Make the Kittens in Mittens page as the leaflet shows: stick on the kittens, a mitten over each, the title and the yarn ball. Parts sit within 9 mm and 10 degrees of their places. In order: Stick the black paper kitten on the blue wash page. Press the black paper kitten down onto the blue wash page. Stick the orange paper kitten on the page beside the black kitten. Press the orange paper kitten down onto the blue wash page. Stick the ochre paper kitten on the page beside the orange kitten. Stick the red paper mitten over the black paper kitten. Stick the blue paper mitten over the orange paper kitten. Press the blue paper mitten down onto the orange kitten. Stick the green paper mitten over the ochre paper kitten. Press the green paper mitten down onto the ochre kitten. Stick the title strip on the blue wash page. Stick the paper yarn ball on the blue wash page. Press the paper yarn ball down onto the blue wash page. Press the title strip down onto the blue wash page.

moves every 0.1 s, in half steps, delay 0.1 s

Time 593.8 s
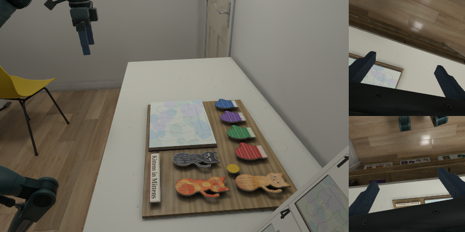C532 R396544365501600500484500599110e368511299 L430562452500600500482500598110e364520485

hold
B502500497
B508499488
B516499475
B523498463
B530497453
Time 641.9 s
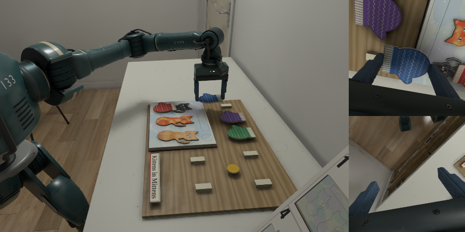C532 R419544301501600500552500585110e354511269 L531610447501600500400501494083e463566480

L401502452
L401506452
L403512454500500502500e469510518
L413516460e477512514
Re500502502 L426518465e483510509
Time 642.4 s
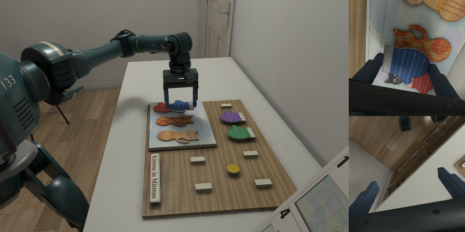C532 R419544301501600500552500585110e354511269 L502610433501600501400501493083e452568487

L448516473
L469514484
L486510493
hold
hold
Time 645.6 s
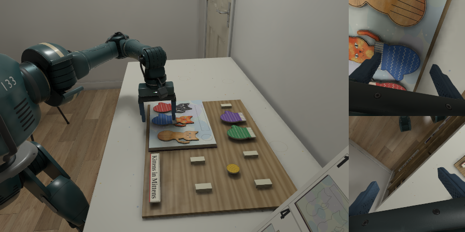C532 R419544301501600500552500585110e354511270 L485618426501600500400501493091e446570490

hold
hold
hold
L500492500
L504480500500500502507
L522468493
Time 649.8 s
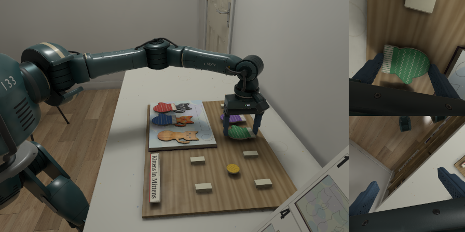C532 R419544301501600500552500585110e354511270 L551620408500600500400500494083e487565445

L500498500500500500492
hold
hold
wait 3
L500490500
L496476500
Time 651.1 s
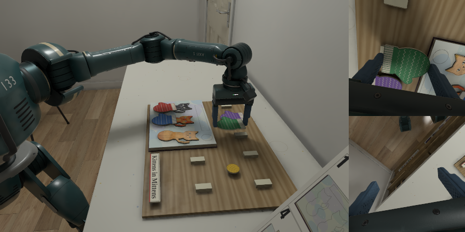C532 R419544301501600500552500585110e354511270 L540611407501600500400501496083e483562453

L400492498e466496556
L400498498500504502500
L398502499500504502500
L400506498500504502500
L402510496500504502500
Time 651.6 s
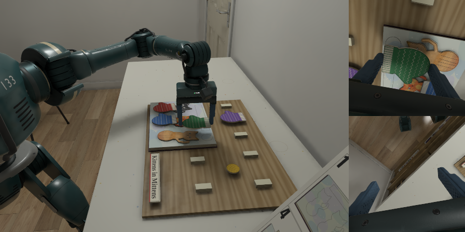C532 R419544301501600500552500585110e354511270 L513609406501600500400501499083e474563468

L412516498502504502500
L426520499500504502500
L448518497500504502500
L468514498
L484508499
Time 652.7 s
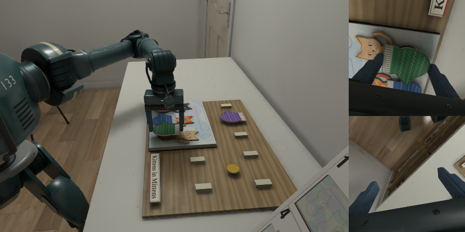C532 R419544301501600500552500585110e354511270 L492614405500600500400500503083e467566475

L500516498
L500512500
L500508500
L500506500
hold
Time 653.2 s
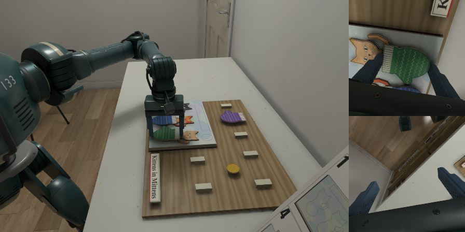C532 R419544301501600500552500585110e354511270 L492618405500600500400500503083e467566475

hold
L500500500500502500510
L500500500500502500508
L502500500500500500500
hold
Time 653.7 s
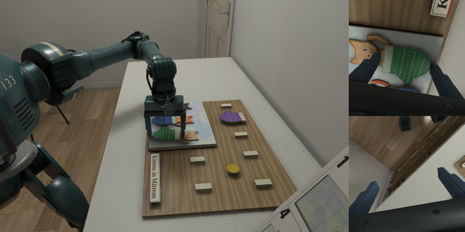C532 R419544301501600500552500585110e354511270 L492619405500600500400500504091e467566475

hold
hold
L500492500
L498484500
L488488501
L480496501
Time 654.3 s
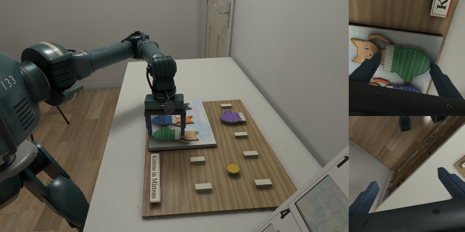C532 R419544301501600500552500585110e354511270 L492617405500600500400500504091e467566475

L480500501
L484502501
L490506501
L496508500
L500508500
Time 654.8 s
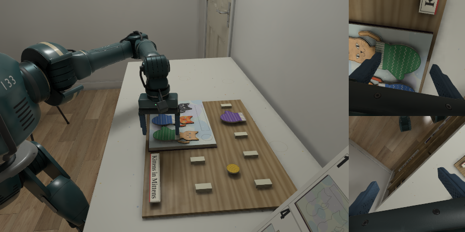C532 R419544301501600500552500585110e354511270 L488617405500600500400500504091e466566477

L500506500
L500506500
hold
hold
L500494500
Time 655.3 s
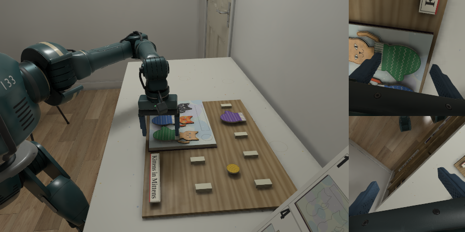C532 R419544301501600500552500585110e354511270 L488618405501600500400501504091e466567477

L500482498500500502460
L499466482500498502460
L498458464500496500460
L496462442500496500463e543474449
L497470422500496500500
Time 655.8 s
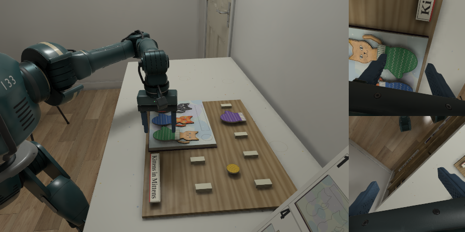C532 R419544301501600500552500585110e354511270 L488612401500600500400500502068e469565473

L496482412500496500500
L494492410500494500500
L496500412498494500500
L496504412498494500500
L497510422
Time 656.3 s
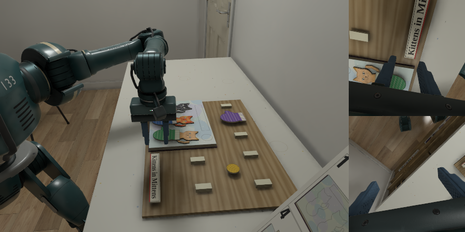C532 R419544301501600500552500585110e354511270 L487607379500600500400500497040e483559453

L496514434500496500500
L497514454500496500500e513496457
L498512472498496500500e506496474
L499508488
hold
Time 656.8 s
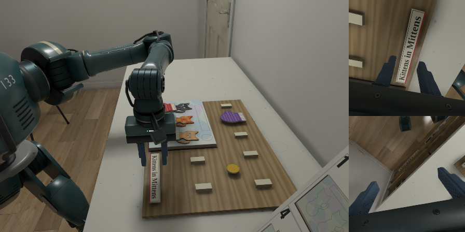C532 R419544301501600500552500585110e354510269 L486610363500600500400500493040e488558438

L500500500
hold
L500502500
L500512500
L500524500
L500530500
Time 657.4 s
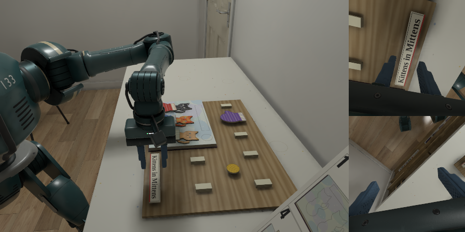C532 R419544301501600500552500585110e354511269 L486612363500600500400500493040e488558438

L500530500
L500526500
L500520500
L500514500
L500508500
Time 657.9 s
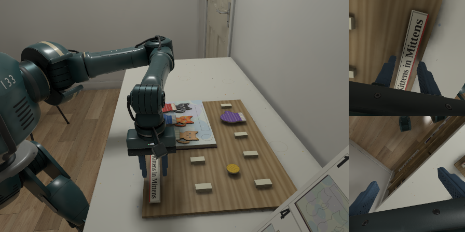C532 R419544301501600500552500585110e354511269 L486619363500600500400500493040e489562438

hold
hold
L500500500502500500477
hold
hold
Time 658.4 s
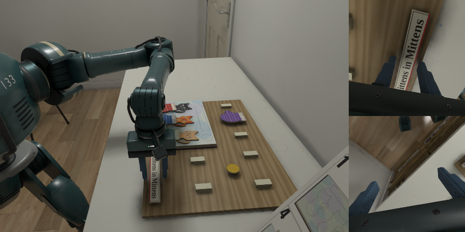C532 R419544301501600500552500585110e354511269 L486620363500600500400500493037e489562437

hold
hold
hold
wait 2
L500488500
L502474504
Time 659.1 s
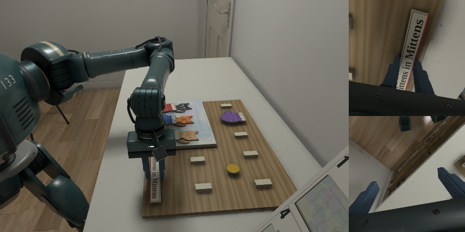C532 R419544301501600500552500585110e354511269 L486620363500600500400500493025e489562437

L514464525
L527462552
L539466576
L548476591
L550484597
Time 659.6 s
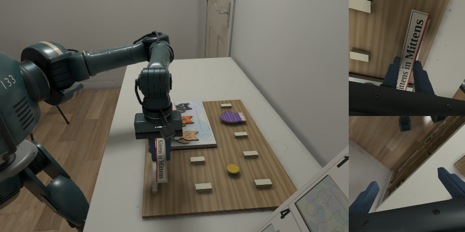C532 R419544301501600500552500585110e354511269 L491612373500600500400500493025e485560447

L553490599
L553494599
L553498599
L552502597
L553504599
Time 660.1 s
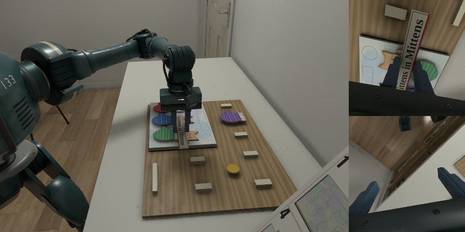C532 R419544301501600500552500585110e354511269 L505609400500600500400500493025e475563467

L553510599
L552514595
L548516585
L539518572
L527516550
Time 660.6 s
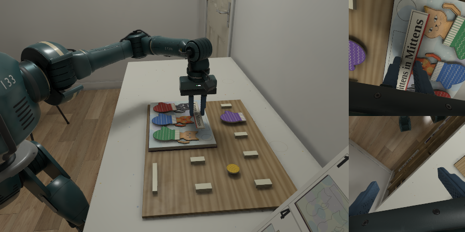C532 R419544301501600500552500585110e354511269 L519612426500600500400500493025e466566477

L516512531
L507508514
L502504504
hold
hold
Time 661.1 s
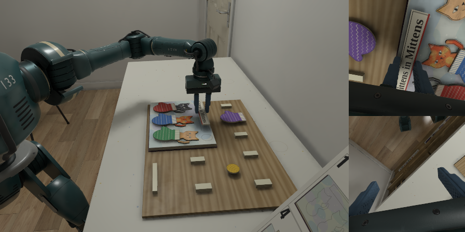C532 R419544301501600500552500585110e354511269 L523615434500600501400500493025e464567479

L500508498
L500516498498500500500
L500518500
L500516500
L500512500
L500508500
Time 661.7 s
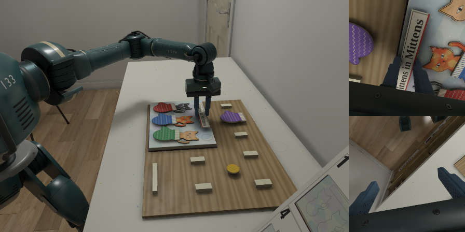C532 R419544301501600500552500585110e354511269 L523618433500600500400500493025e464567479

L500506500
hold
L500502500
L500500500500500500510
L500500500500500500508
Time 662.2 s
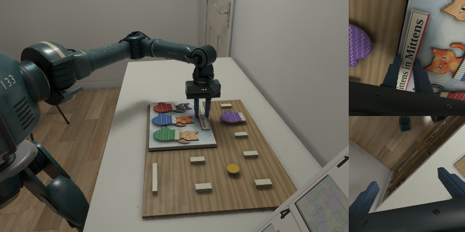C532 R419544301501600500552500585110e354511269 L523620433500600500400500493025e464567479

hold
hold
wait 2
L500492500
L502484500
L510486499
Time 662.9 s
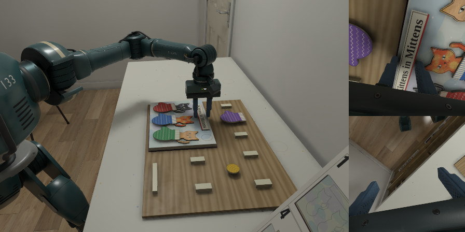C532 R419544301501600500552500585110e354511269 L523618433500600500400500493033e464567479

L518494501
L520500501
L516504501
L510506501
L504508502
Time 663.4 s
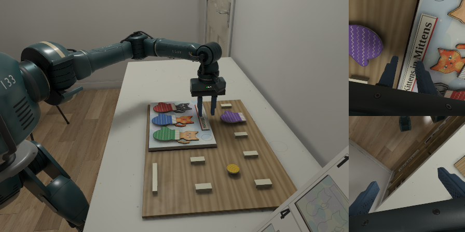C532 R419544301501600500552500585110e354511269 L527618434500600500400500493033e466567477

L500508500
L500506500
L500504500
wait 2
L500490500
L500478496500500500515
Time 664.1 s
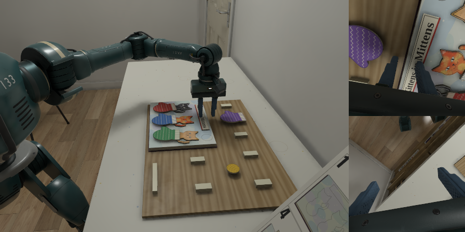C532 R419544301501600500552500585110e354511269 L527619434500600500400500493033e466567476

L504464474500502500500
L508460445500506500500
L513466417500510500500
L516474401500510500500
L517482393500510500500
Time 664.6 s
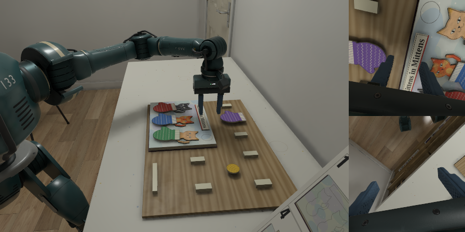C532 R419544301501600500552500585110e354511269 L529611423500600500400500497048e472566470

L517490393500512500500
L515496391500512500500e541486423
L517498391500510498500
L517500391500510498500
L517506393498512500500
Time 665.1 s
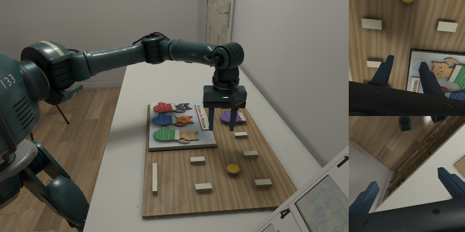C532 R419544301501600500552500585110e354510269 L534608394500600500400500507048e485562449

L514510405498512500500
L511510419500510500500
L508510443500510498500
L508508463500508498500
L505504484
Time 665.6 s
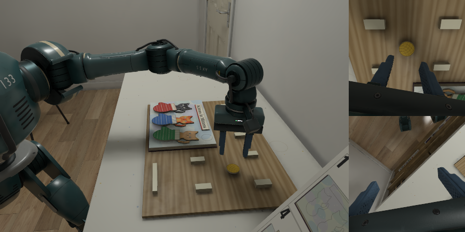C532 R419544301501600500552500585110e354510269 L538610370500600500402500517048e490562427

hold
hold
hold
hold
hold
L500500502
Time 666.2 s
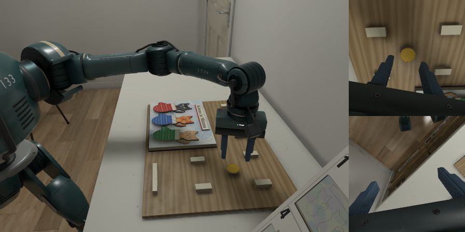C532 R419544301501600500552500585110e354510269 L538611368500600500402500519048e491563425

hold
hold
hold
L498514498
L496528498
L496534498
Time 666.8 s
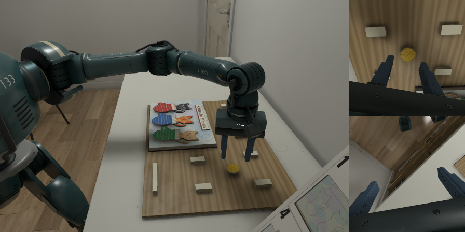C532 R419544301501600500552500585110e354510269 L538611368500600500402500519048e491563426

L498530498
L500524498
L500520500
L500514500
L500508500
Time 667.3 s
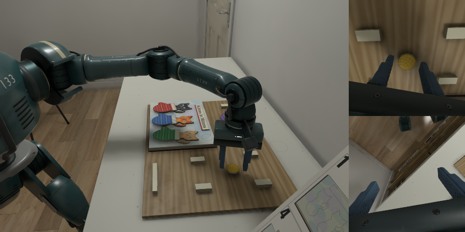C532 R419544301501600500552500585110e354510269 L538619368500600500402500519048e491566426

L500504500
hold
L500500500500502500478
hold
hold
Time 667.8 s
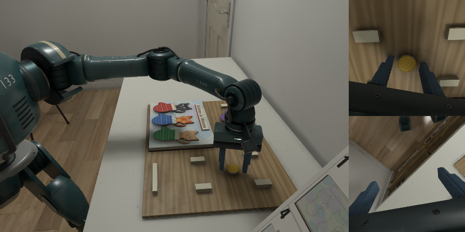C532 R419544301501600500552500585110e354510269 L538620368500600500402500519047e491567426

hold
hold
hold
L500500500500500500493
L500500500500500500504
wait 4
L500488500
L498474504
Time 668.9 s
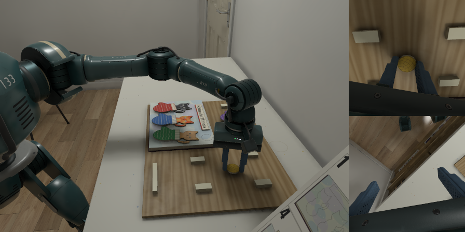C532 R419544301501600500552500585110e354510269 L538620368500600500402500520032e491567426

L493460520
L485454541
L474460568
L468474588
L466490596
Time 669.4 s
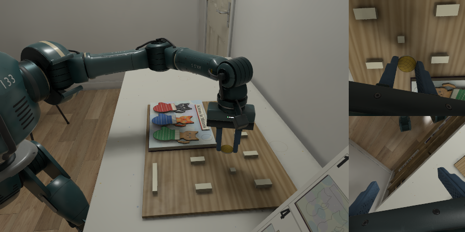C532 R419544301501600500552500585110e354510269 L533610379501600500402501520032e489563436

L466504596
L470516586
L474524570
L483524547
L490520529
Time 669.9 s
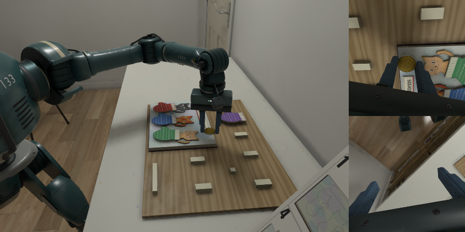C532 R419544301501600500552500585110e354510269 L525613401500600500402500520032e480565459

L495512512
hold
hold
L502508500500498500500
L502518500500496500500
L502520500
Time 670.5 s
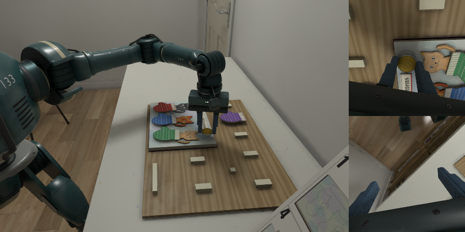C532 R419544301501600500552500585110e354510269 L524615403500600500402500519032e478566462

L502516498
L500512500
L500508500
L500504500
L500504500
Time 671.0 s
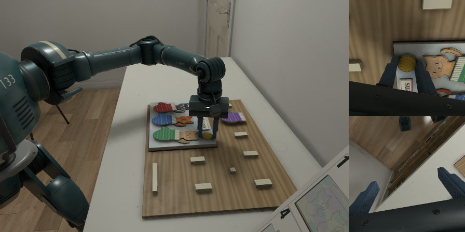C532 R419544301501600500552500585110e354510269 L525619403500600500402500518032e478568462

hold
L500500500500498500510
L500500500500498500509
L500500500500500500500
hold
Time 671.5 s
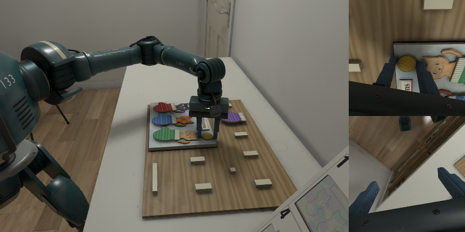C532 R419544301501600500552500585110e354510269 L525620403500600500401500517041e478568462

hold
hold
L500492500
L502484500
L510486497
L518496497
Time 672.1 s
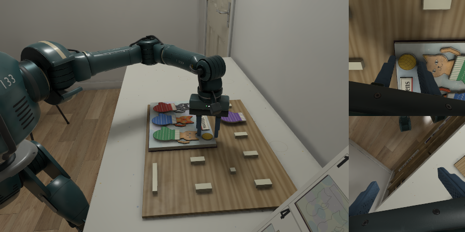C532 R419544301501600500552500585110e354510269 L525618403500600500402500517041e478567462

L520500497
L516502495e505492488
L510506497
L504508500
L500508500
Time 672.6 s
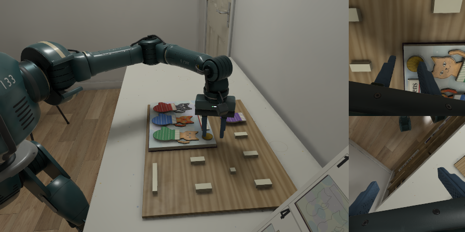C532 R419544301501600500552500585110e354511269 L529618402500600500402500517041e480566459

L500506500
hold
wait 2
L500492500
L500478500500500500540
L496456502500500500540
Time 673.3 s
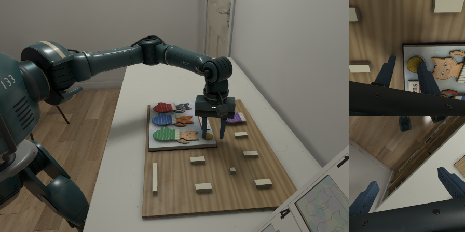C532 R419544301501600500552500585110e354510269 L529618402500600500402500517041e480566459

L490438505500500500540
L476426508500500500540
L463422512500500500540
L449424517500500500540
L439432520500500500540
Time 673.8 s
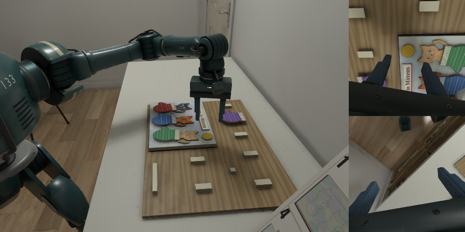C532 R419544301501600500552500585110e354510269 L524602404500600500402500517061e479562461

L431440524502500500539
L429446525
L433456522
L441466520
L457476515
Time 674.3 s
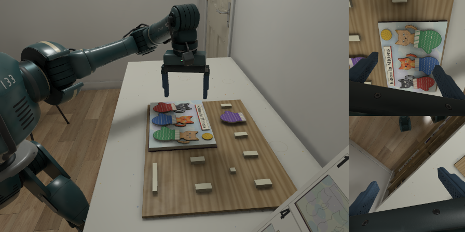C532 R419544301501600500552500585110e354510269 L506586409501600500402501517106e472560469

L473484510
hold
L496498500
hold
L500500500
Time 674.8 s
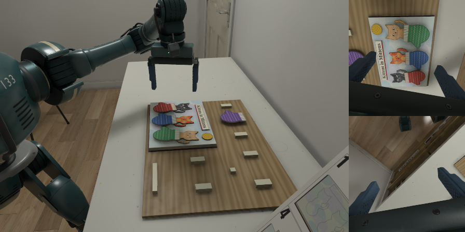C532 R419544301501600500552500585110e354510269 L500582412500600500402500517109e470560472

L502502500500502500500
L504506500500510500500
L506510502500522500500
L510518503500530500500
L516526505500536500500
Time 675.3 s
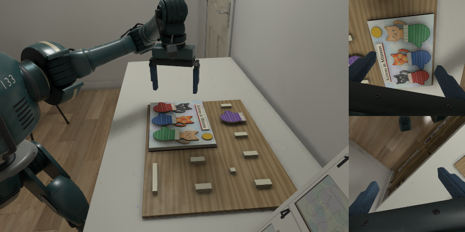C532 R419544301501600500552500585110e354510269 L500583412500600500403500526109e470561472

L520534505500538500500
L522538505500538502500
L524540506500538500500
L526540506500538500500
L526538506500538500500
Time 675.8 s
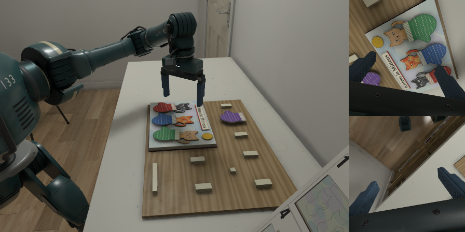C532 R419544301501600500552500585110e354510269 L507593413500600500420500560109e469563473

L528538506500538500500
L528538506500538500500e498500500
L529538508500538500500
L528534506500538498500
L528536506500538500500
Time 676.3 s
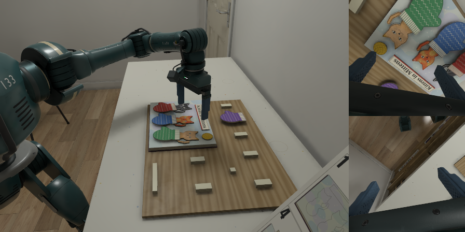C532 R419544301501600500552500585110e354511269 L514604416499600500446500584109e469564473

L530536506500538500500
L528536506500538500500
L526532506500538500500
L522526507500536500500
L516518505500532498500
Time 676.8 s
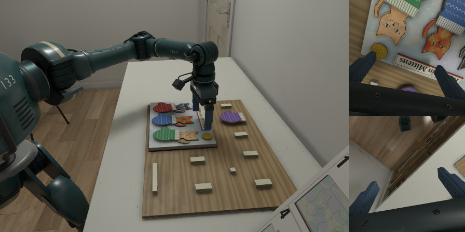C532 R419544301501600500552500585110e354511269 L522613417499600500480499598109e471566472

L510514503500526498500
L506514502500516500500
L502516500
L500516500
L500514500
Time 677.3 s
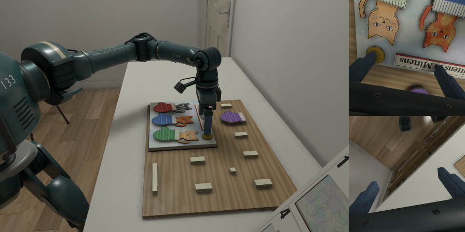C532 R419544301501600500552500585110e354511269 L524617418500600500496499600109e472567471

L500510500
L500508500
L500506500
L500508500
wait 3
L500510500
L500512500
hold
hold
